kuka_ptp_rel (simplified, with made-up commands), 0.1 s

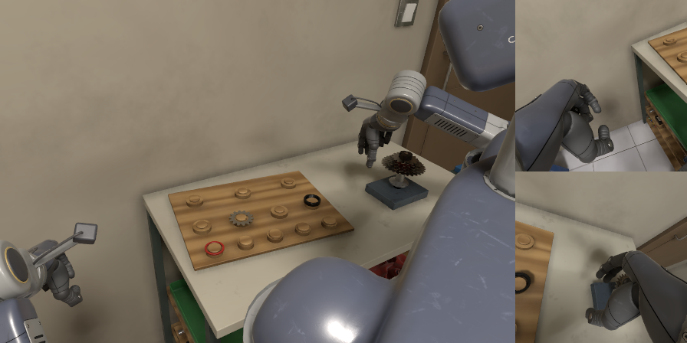R joints 81 88 -68 116 60 -100 70, 422 -398 963, 1 -1 -100, 72 -70 1, 51, tips 15 14 124, 23 81 126, 6 81 125, -10 40 66, -21 39 59. L joints 66 52 -47 100 67 -86 5, 502 302 912, 6 -33 -94, -98 15 -11, 11, tips 17 -28 107, 18 -65 108, 6 -44 74, -10 -40 66, -21 -39 60. Torso joints 461. Base. Camera -21 383 1405, 63 -58 -51, -66 -75 4

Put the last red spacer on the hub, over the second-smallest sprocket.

R: PTP_REL {A1 -3.25, A2 -0.28, A3 -0.95, A4 1.13, A5 -0.75, A6 -0.53, A7 2.02}
R: GRIP(53.5)
L: PTP_REL {A1 0.05, A2 -0.09, A3 0.00, A4 0.05, A5 -0.03, A6 0.00, A7 -0.05}
